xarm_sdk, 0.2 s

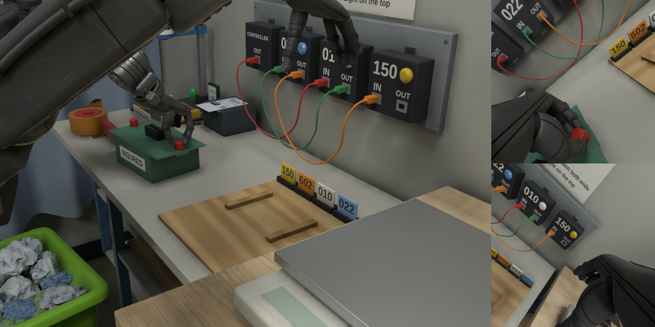R 543 -168 345, 0 0 -100, 100 0 0, 81, tips 13 -10 103, 18 89 104, 3 90 105, -11 90 102, -24 88 86. L 495 239 97, 0 0 -100, -99 -14 0, 14, tips 13 -26 104, 20 -52 105, 5 -53 104, -8 -35 47, -18 -35 42. Base. Camera 75 -754 512, 47 79 -40, 86 -52 -1
right.set_servo_cartesian([543.4, -168.1, 345.2, -179.8, 0.0, 89.9])
right.set_gripper_position(850)
right.move_thumb(12.5, -10.4, 103.3)
right.move_index(17.7, 89.0, 104.3)
right.move_middle(3.3, 89.6, 105.3)
right.move_ring(-10.5, 89.9, 102.2)
right.move_little(-23.7, 87.8, 85.8)
left.set_servo_cartesian([494.6, 239.2, 97.0, -179.9, 0.0, -81.7])
left.set_gripper_position(143)
left.move_thumb(12.6, -26.4, 103.8)
left.move_index(19.6, -52.2, 104.9)
left.move_middle(4.9, -53.0, 104.3)
left.move_ring(-8.0, -35.0, 47.2)
left.move_little(-18.3, -35.2, 42.5)
base.move(0.0, 0.0, 0.0)

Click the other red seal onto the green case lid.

right.set_servo_cartesian([543.4, -168.1, 345.2, -179.8, 0.1, 89.9])
left.set_servo_cartesian([494.6, 239.5, 95.3, -179.9, 0.0, -81.7])
left.set_gripper_position(127)
left.move_ring(-8.2, -34.3, 47.9)
left.move_little(-18.3, -34.2, 42.5)
base.move(-0.1, 0.0, 0.0)
